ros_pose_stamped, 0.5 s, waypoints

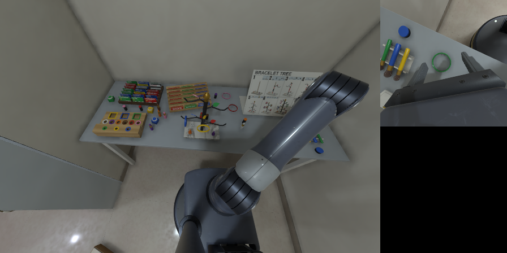R 343 -460 86, -36 -26 -90, -58 81 0, 87. Base. Camera 11 151 742, 54 -1 -84, -1 -100 0
pose: {position: {x: 0.3432, y: -0.4604, z: 0.0862}, orientation: {x: 0.299, y: -0.927, z: 0.069, w: 0.217}}
gripper: {position: 0.0867}
base: {forward: 0.0000, left: 0.0000, turn_left: 0.000}

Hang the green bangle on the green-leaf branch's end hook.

pose: {position: {x: 0.3545, y: -0.4774, z: 0.0718}, orientation: {x: 0.351, y: -0.872, z: 0.128, w: 0.317}}
base: {forward: 0.0000, left: 0.0002, turn_left: 0.000}
